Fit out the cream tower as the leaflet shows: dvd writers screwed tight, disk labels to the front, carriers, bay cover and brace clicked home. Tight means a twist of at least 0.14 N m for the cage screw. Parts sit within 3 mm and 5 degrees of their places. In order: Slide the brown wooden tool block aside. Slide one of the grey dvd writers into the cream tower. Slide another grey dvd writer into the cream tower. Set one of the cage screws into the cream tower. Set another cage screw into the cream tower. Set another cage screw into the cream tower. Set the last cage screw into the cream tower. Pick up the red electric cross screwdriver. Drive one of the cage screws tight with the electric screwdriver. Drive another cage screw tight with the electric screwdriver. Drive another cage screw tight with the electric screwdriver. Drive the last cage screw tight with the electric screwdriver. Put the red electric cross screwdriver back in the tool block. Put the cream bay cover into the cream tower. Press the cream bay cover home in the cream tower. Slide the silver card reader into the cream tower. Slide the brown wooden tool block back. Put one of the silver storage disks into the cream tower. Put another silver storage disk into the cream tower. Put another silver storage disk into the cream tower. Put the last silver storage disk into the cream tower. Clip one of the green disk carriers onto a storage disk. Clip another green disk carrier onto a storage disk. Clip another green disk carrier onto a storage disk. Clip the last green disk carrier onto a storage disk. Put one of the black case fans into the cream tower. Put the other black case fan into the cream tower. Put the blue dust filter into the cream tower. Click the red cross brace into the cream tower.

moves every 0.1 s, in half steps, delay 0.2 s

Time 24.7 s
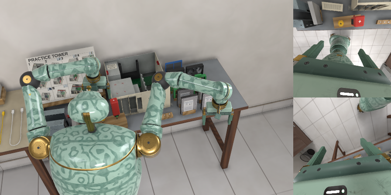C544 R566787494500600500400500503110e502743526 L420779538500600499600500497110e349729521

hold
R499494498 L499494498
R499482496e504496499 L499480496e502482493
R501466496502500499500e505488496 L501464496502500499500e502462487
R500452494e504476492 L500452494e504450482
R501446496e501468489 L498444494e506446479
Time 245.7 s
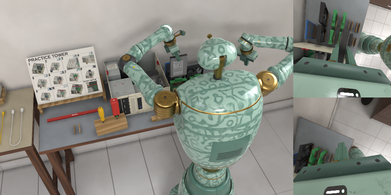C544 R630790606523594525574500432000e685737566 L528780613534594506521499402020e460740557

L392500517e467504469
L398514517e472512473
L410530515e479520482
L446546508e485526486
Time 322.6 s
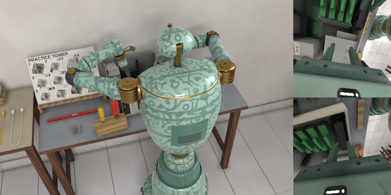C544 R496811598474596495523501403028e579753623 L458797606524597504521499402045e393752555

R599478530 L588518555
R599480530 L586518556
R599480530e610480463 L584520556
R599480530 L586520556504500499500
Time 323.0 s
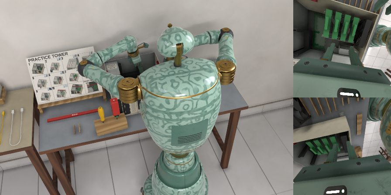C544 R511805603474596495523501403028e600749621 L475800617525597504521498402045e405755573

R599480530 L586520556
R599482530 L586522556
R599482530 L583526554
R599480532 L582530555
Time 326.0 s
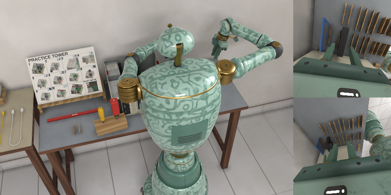C544 R586790626474596494523500403028e651746579 L529823651525597505522499402045e464766597

L504538499
L504532499
L502518499
hold
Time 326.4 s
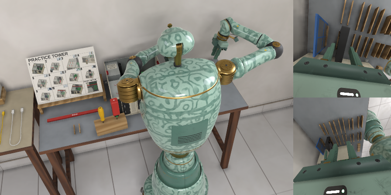C544 R586790626474596494523500403028e651746579 L530832650525597504521499402045e467771595

hold
L500498500501500502460
L500498500499500503460
L499500498500500500475
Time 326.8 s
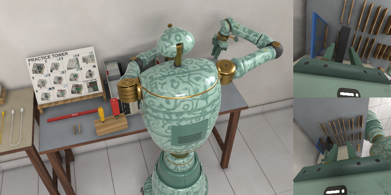C544 R586790626474596494523500403028e651746579 L530834650525597504521499402045e468773595

L499500498
hold
hold
hold
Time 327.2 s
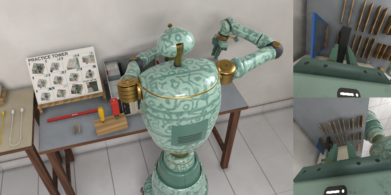C544 R586790626474596494523500403028e651746579 L530834650525597504521499402024e468773595

hold
hold
L500468500
L500436500
L499412498
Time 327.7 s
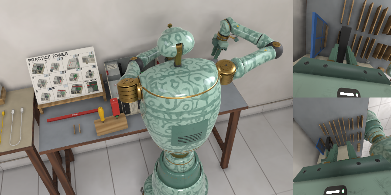C544 R586790626474596494523500403028e651746579 L530834650524597504521499402024e468773595

L499402498
L500392500e491436511
L500388500
L496388499
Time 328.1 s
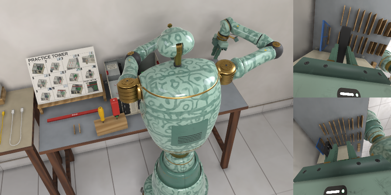C544 R586790626474596494523500403028e651746579 L530815651524597505522499402024e465764597

L487388500
L469394502
L449404504
L425432508499500498500
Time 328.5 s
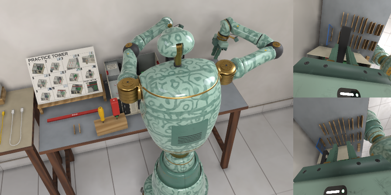C544 R586790626474596494523500403028e651747579 L528791651524597505521499402024e463750598

L403460511
L391482513
L389496514
L390506511
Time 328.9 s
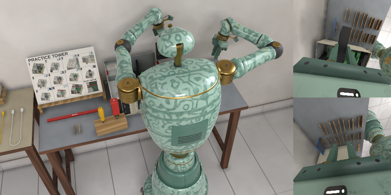C544 R586790626474596494523500403028e651747579 L513779653525597505522499402024e453743597

L390508511499500498500
L388510512
L389512514
L391512513
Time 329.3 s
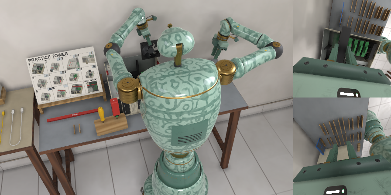C544 R586790626474596494523500403028e651747579 L486780657526596504521499402024e438745594

L392516513503498501500
L398522517505498503500
L408530522507500502500
L441540526507500502500
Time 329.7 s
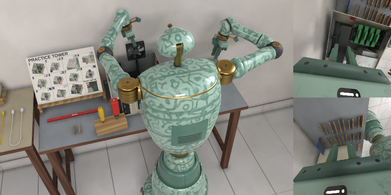C544 R586790626474596494523500403028e651747579 L462783660526596506522500402024e428748590

L475544527
L495528516
hold
L502498499
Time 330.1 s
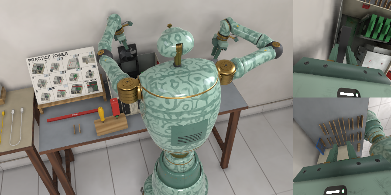C544 R585790626474596494523500403028e651747579 L451792666525596508522503402024e427752590

hold
hold
hold
hold
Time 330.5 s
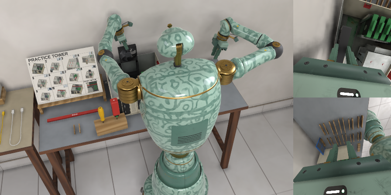C544 R585790626474596494523500403028e651747579 L451793666525596509522503403024e428753590

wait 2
L497508503498502501500
L496518506
L497522505499500503500
L498522501
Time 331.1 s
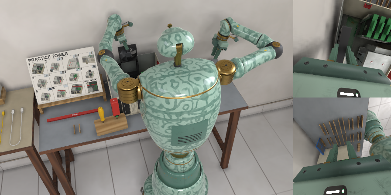C544 R585790626474596494523500403028e651747579 L452793666525596509522503402024e429753591

L497526499500500500500
L498534501499500498500
L501544502497500499500
L501552502
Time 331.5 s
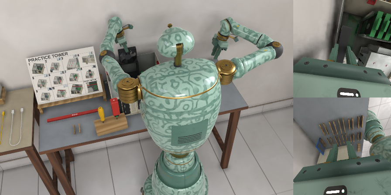C544 R586790626474596494523500403028e651747579 L451798667524597508521502402024e430755591

L500554500
L500556500500500500500
L500554500
L501550497498500501500
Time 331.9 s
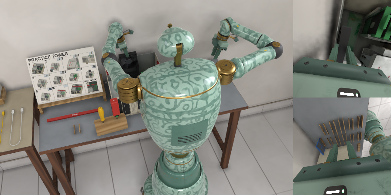C544 R586790626474596494523500403028e651747579 L451810668524597506521501402024e433760592

L501538497
L501528497
L499514496
L499508496
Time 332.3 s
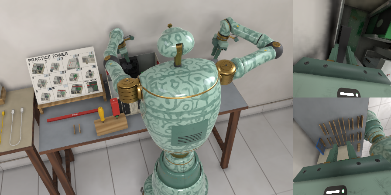C544 R586790626474596494523500403028e651747579 L451820668524597507522501402024e435765592

hold
L501500496497502499500
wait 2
R489504506502486499497 L501502496497502499510
R478508511502470499500e484488533 L501502496497502499504
